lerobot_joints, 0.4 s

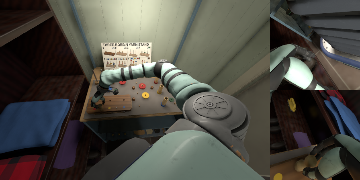R joints 65 45 -73 92 113 -58 -27, 447 -54 911, 0 -1 -100, -4 100 -1, 27, tips 12 20 104, 18 60 105, 3 59 105. L joints -16 14 -32 42 -36 3 38, 39 247 466, -25 13 -96, -85 44 28, 81, tips 13 10 103, 18 -89 104, 3 -90 105. Torso joints 311. Base. Head -36 48. Camera 86 -46 1435, 50 -39 -77, -58 -81 4
{"right_j1.pos": 64.9, "right_j2.pos": 44.5, "right_j3.pos": -72.5, "right_j4.pos": 92.0, "right_j5.pos": 113.0, "right_j6.pos": -57.6, "right_j7.pos": -27.4, "right_grip.pos": 33, "right_thumb_x.pos": 12.3, "right_thumb_y.pos": 19.6, "right_thumb_z.pos": 104.4, "right_index_x.pos": 17.8, "right_index_y.pos": 59.6, "right_index_z.pos": 105.4, "right_middle_x.pos": 3.4, "right_middle_y.pos": 58.6, "right_middle_z.pos": 104.6, "left_j1.pos": -16.0, "left_j2.pos": 14.3, "left_j3.pos": -31.8, "left_j4.pos": 42.2, "left_j5.pos": -35.9, "left_j6.pos": 3.1, "left_j7.pos": 37.5, "left_grip.pos": 100, "left_thumb_x.pos": 12.7, "left_thumb_y.pos": 10.4, "left_thumb_z.pos": 103.3, "left_index_x.pos": 17.8, "left_index_y.pos": -89.0, "left_index_z.pos": 104.3, "left_middle_x.pos": 3.4, "left_middle_y.pos": -89.5, "left_middle_z.pos": 105.2, "t1.pos": 311.0, "forward.pos": 0.0, "left.pos": 0.0, "turn_left.pos": 0.0, "pan.pos": -35.6, "tilt.pos": 47.9}

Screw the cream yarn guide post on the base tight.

{"right_j1.pos": 69.4, "right_j2.pos": 31.2, "right_j3.pos": -70.3, "right_j4.pos": 69.4, "right_j5.pos": 140.7, "right_j6.pos": -95.5, "right_j7.pos": -64.3, "right_grip.pos": 33, "right_thumb_x.pos": 12.6, "right_thumb_y.pos": 20.2, "right_thumb_z.pos": 104.4, "right_index_x.pos": 17.8, "right_index_y.pos": 60.0, "right_index_z.pos": 105.4, "right_middle_x.pos": 3.4, "right_middle_y.pos": 58.7, "right_middle_z.pos": 104.6, "left_j1.pos": -16.1, "left_j2.pos": 14.4, "left_j3.pos": -31.7, "left_j4.pos": 42.3, "left_j5.pos": -36.0, "left_j6.pos": 3.1, "left_j7.pos": 37.5, "left_grip.pos": 100, "left_thumb_x.pos": 12.7, "left_thumb_y.pos": 10.3, "left_thumb_z.pos": 103.3, "left_index_x.pos": 17.8, "left_index_y.pos": -89.0, "left_index_z.pos": 104.3, "left_middle_x.pos": 3.4, "left_middle_y.pos": -89.5, "left_middle_z.pos": 105.2, "t1.pos": 311.0, "forward.pos": 0.0, "left.pos": -0.1, "turn_left.pos": 0.0, "pan.pos": -35.5, "tilt.pos": 47.9}
